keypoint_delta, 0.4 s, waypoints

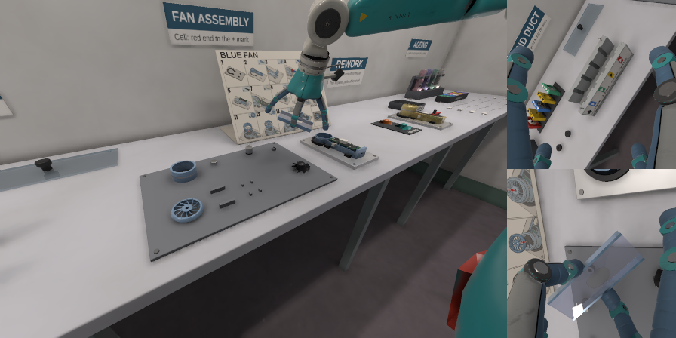R 114 146 498, -9 94 33, -36 28 -89, 28, tips 0 -19 123, 80 0 120, 0 22 123, -79 0 120. L -411 -122 -168, -14 62 77, 98 -1 19, 126, tips 0 73 123, 73 0 123, 0 -73 123, -73 0 123. Base. Head -38 32. Camera 247, 0 52 85, 100 0 0

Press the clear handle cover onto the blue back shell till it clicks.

R537488490475491507524492534t500515492i496500503m500475487r503500501 B500500500
